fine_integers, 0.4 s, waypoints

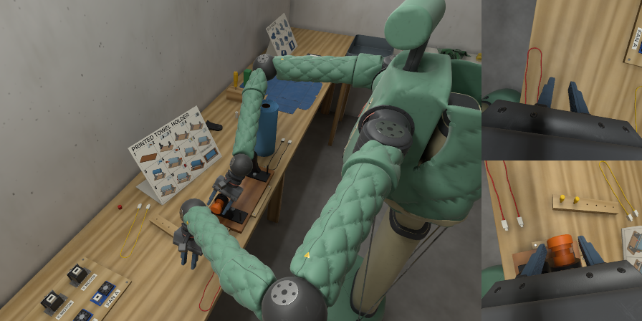R 588 345 113, 30 48 -83, 94 0 34, 62. L 552 611 123, 0 34 -94, 100 0 0, 28. Base. Camera 146 1041 1098, 32 -67 -67, -90 -43 -1
58751,34469,11301,-19620,-21446,-8793,6192,55226,61137,12269,-20336,-20352,-3547,2758,0,0,0

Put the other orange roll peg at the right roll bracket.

57742,29667,15355,-19840,-21665,-8094,6192,55226,61141,12276,-20340,-20355,-3537,2758,3,8,3
